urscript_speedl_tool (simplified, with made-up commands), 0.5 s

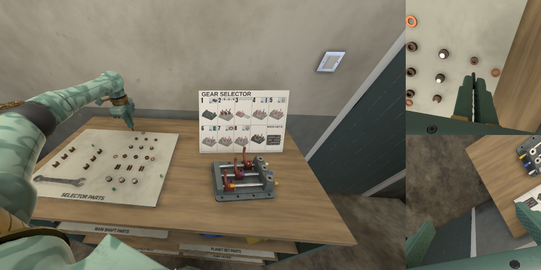R 509 44 210, 0 100 0, -93 0 36, 110. L -362 410 543, 0 100 0, 8 0 100, 5. Base. Camera 524, 0 66 75, 100 0 0

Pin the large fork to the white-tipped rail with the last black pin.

right: speedl(in_tool([0.000, 0.000, 0.000, 0.00, 0.00, 0.00]), a=5)
right: rq_move(0)
left: speedl(in_tool([-0.193, -0.046, -0.062, 0.01, 0.00, -0.05]), a=5)
left: rq_move(255)
set_base([0.000, 0.000, 0.000])
